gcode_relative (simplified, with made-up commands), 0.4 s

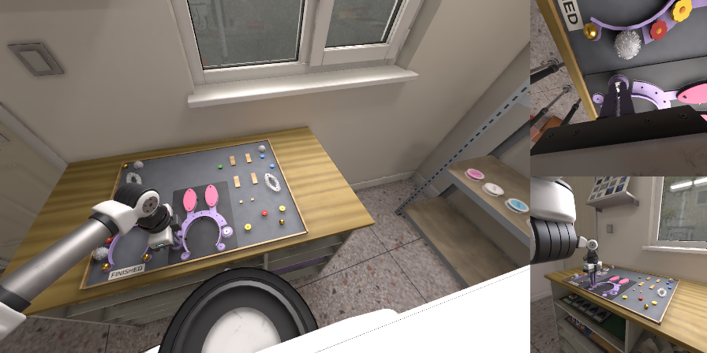R 539 184 34, 0 0 -100, 100 5 0, 6. Base. Camera 245 -21 598, 63 -17 -75, -26 -96 0

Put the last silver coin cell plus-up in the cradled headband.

G91 G1 X-0.2 Y0.1 Z-10.1 A0.0 B0.0 C0.0 S8.1
